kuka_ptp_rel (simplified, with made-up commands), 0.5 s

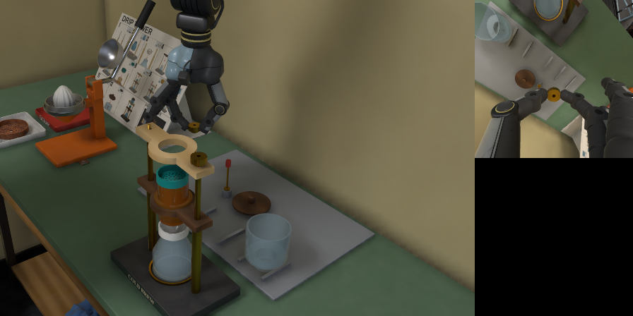R joints -2 52 23 110 -42 27 -97, 629 215 238, 0 0 -100, -89 45 0, 21, tips 0 -23 175, 30 96 176, 0 21 178, -30 103 173. Torso joints 793. Base. Camera 448 -808 771, 23 83 -51, 97 -23 6

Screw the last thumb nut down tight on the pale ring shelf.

PTP_REL {A1 11.80, A2 -10.56, A3 6.35, A4 12.25, A5 -1.46, A6 0.54, A7 -13.37}
GRIP(6.1)
